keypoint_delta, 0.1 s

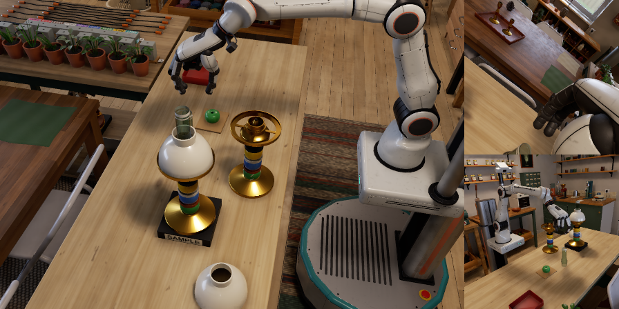R -94 778 1061, 0 100 -1, -99 0 13, 58, tips 21 27 177, 34 106 178, 9 106 178, -14 57 92, -31 57 83. Base. Camera 1052, 1 71 71, 100 -2 0

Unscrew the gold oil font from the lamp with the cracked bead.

R521481483500498489505500513t500500500i500499500m500500500r500500500l501499501
